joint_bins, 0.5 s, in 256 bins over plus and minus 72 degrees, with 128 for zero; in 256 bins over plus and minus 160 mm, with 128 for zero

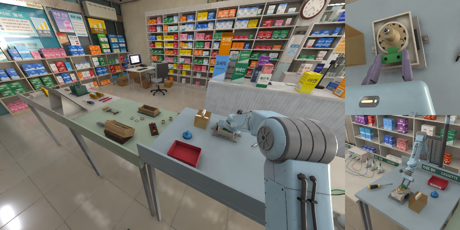R joints -19 34 -2 92 -71 17 -105, 723 165 87, 76 -2 -64, -2 -100 1, 43. Torso joints 579. Base. Camera 19 226 552, 75 39 -53, 46 -89 0

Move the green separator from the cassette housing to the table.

133 126 135 126 133 133 117 118 128 128 128 128
